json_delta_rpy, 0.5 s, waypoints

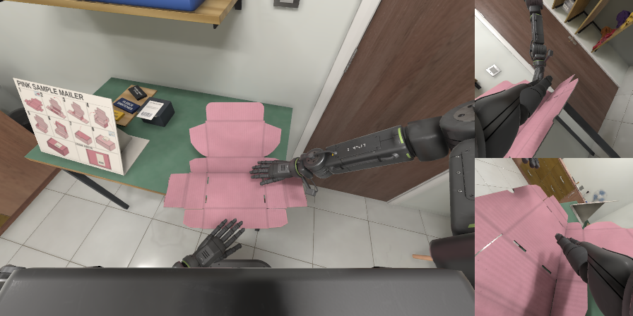R 440 -137 821, 21 0 -98, 14 99 3, 25, tips 46 87 63, 22 121 81, 3 128 86, -15 121 82, -34 104 70. L 215 33 802, 36 -38 -85, -58 62 -53, 25, tips 46 -87 63, 22 -121 81, 4 -129 86, -15 -122 82, -34 -103 72. Base. Head 0 56. Camera 123 1 1438, 56 0 -83, 0 -100 0

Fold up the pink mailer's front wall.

{"right": {"position": {"x": -1.4, "y": 68.0, "z": -9.2}, "rotation": {"roll": -0.6, "pitch": -0.6, "yaw": 0.3}, "thumb": {"thumb_x": -0.1, "thumb_y": 0.1, "thumb_z": 0.0}, "index": {"index_x": 0.1, "index_y": -0.5, "index_z": 0.3}, "middle": {"middle_x": 0.8, "middle_y": 0.1, "middle_z": -0.4}, "ring": {"ring_x": -0.1, "ring_y": 0.1, "ring_z": -0.1}, "little": {"little_x": 0.2, "little_y": 0.7, "little_z": -0.3}}, "left": {"position": {"x": -3.1, "y": 1.5, "z": -0.8}, "rotation": {"roll": -0.1, "pitch": 0.1, "yaw": -1.0}, "thumb": {"thumb_x": 0.1, "thumb_y": 0.1, "thumb_z": 0.0}, "index": {"index_x": 0.1, "index_y": -0.1, "index_z": -0.1}, "middle": {"middle_x": -0.5, "middle_y": 0.2, "middle_z": 0.4}, "ring": {"ring_x": -0.1, "ring_y": 0.6, "ring_z": 0.3}}, "base": {"forward": 0.0, "left": 0.2, "turn_left": 0.0}}
